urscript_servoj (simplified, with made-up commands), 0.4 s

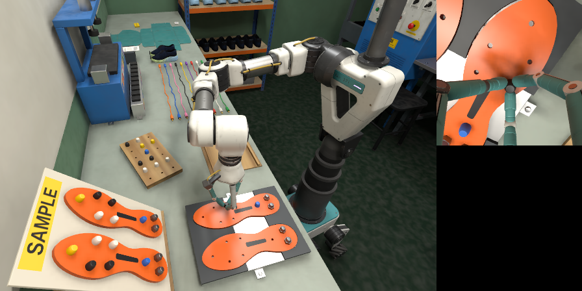R joints 89 14 -80 80 -98 97 -14, 548 72 875, 0 1 -100, -18 -98 -1, 9, tips 0 -9 197, 10 5 199, -10 7 198. Torso joints 277. Base. Camera 777 452 1529, -34 -66 -67, -90 44 2
servoj([1.5591, 0.2428, -1.3984, 1.4045, -1.7070, 1.6883, -0.2495])
rq_move(243)
set_thumb([0.000, -0.009, 0.197])
set_index([0.010, 0.005, 0.199])
set_middle([-0.010, 0.007, 0.198])
set_torso([0.277])
set_base([0.000, 0.000, 0.0000])

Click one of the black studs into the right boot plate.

servoj([1.5385, 0.2415, -1.4127, 1.3930, -1.7224, 1.6686, -0.2591])
rq_move(157)
set_thumb([0.000, 0.029, 0.178])
set_index([-0.040, -0.023, 0.165])
set_middle([0.039, -0.023, 0.165])
set_torso([0.276])
set_base([0.000, 0.000, -0.0002])
